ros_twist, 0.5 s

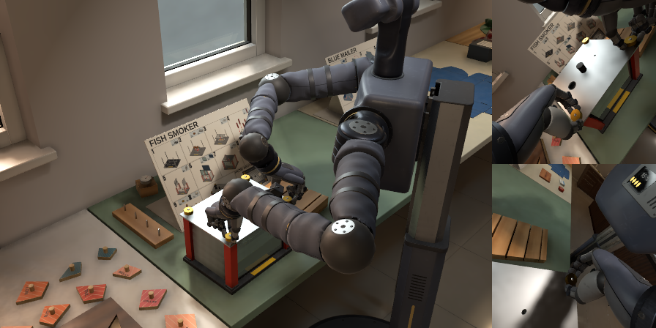R 264 111 183, 0 -1 -100, -73 -68 0, 21, tips 15 29 124, 23 65 125, 6 64 126, -10 40 66, -22 40 59. L 351 312 183, 0 0 -100, -69 73 0, 17, tips 17 -31 124, 24 -63 126, 6 -63 125, -10 -40 64, -21 -39 58. Base. Camera -74 1307 1062, 30 -79 -53, -94 -35 -1

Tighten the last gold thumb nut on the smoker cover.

right_twist: {linear: {x: 0.001, y: -0.002, z: -0.001}, angular: {x: 0.00, y: 0.00, z: -1.79}}
right_gripper: {position: 0.002}
right_thumb: {thumb_x: 0.003, thumb_y: 0.016, thumb_z: -0.005}
right_index: {index_x: -0.001, index_y: -0.009, index_z: -0.002}
right_middle: {middle_x: 0.000, middle_y: -0.008, middle_z: -0.003}
right_ring: {ring_x: 0.000, ring_y: 0.000, ring_z: -0.010}
right_little: {little_x: 0.001, little_y: 0.001, little_z: -0.008}
left_twist: {linear: {x: 0.001, y: -0.001, z: -0.001}, angular: {x: 0.00, y: 0.00, z: -1.77}}
left_gripper: {position: 0.000}
left_thumb: {thumb_x: -0.005, thumb_y: 0.003, thumb_z: 0.002}
left_index: {index_x: 0.000, index_y: 0.000, index_z: 0.000}
left_middle: {middle_x: 0.000, middle_y: 0.002, middle_z: 0.001}
left_ring: {ring_x: 0.000, ring_y: 0.000, ring_z: -0.010}
left_little: {little_x: -0.001, little_y: -0.002, little_z: -0.007}
cmd_vel: {linear: {x: 0.000, y: 0.000}, angular: {z: 0.000}}
